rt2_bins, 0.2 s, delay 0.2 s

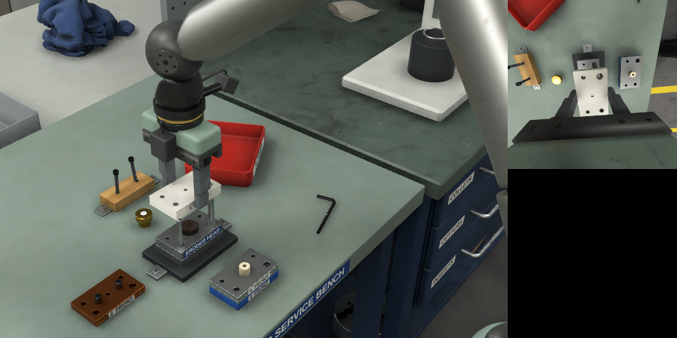R 570 19 125, 0 0 -100, -100 1 0, 56. Camera -35 583 741, 53 -63 -58, -77 -64 0

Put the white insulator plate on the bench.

0 108 160 128 128 128 128 165
